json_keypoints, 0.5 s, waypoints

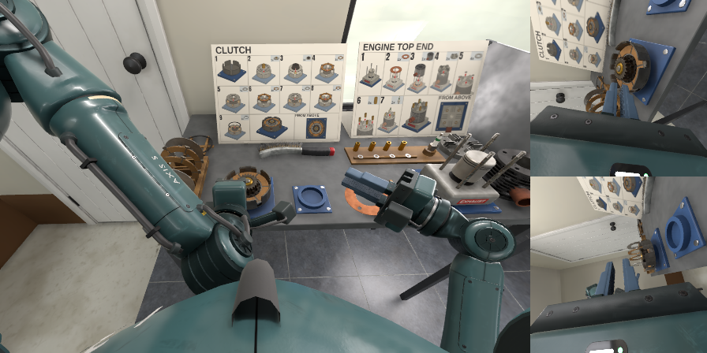R 390 -182 136, 64 77 1, 0 1 -100, 16. L 385 46 104, 87 0 -50, -50 1 -87, 7. Base. Camera 110 -3 434, 70 -2 -72, -3 -100 0
{"right": {"points": [313.0, -274.6, 134.7, 389.7, -182.7, 154.0, 389.8, -182.2, 118.3]}, "left": {"points": [280.7, 45.2, 163.6, 377.9, 45.6, 91.9, 391.5, 45.4, 115.6]}, "base": [0.0, 0.0, 0.000]}

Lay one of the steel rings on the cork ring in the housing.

{"right": {"points": [312.6, -273.8, 134.0, 389.4, -182.0, 153.8, 389.8, -181.6, 118.2]}, "left": {"points": [366.7, 133.3, 260.2, 404.7, 134.3, 144.6, 440.4, 133.9, 163.4]}, "base": [-0.1, -0.1, 0.000]}
